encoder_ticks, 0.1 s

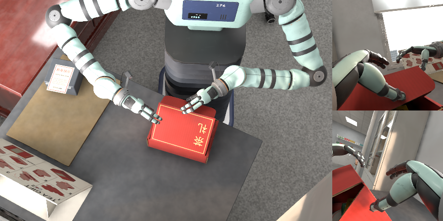R joints 28 80 -45 119 16 18 71, 436 -174 968, 15 78 -61, 69 36 62, 71, tips 12 -2 105, 18 81 106, 3 81 105. L joints 44 41 -65 129 -10 -45 117, 393 -65 973, 22 -80 -55, -76 21 -62, 70, tips 13 2 105, 18 -81 106, 4 -81 105. Torso joints 246. Base. Camera 1082 -98 2420, -42 -2 -91, -5 100 0
2368,2958,1534,3401,2232,2255,2855,71,12,-2,105,18,81,106,3,81,105,2554,2511,1306,3510,1929,1537,3382,70,13,2,105,18,-81,106,4,-81,105,246,0,0,2048

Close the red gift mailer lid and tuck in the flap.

2481,2978,1430,3395,2319,2160,3011,71,12,-2,105,18,80,106,3,81,106,2554,2511,1306,3510,1927,1539,3382,71,12,2,105,18,-81,106,4,-80,105,246,0,0,2048
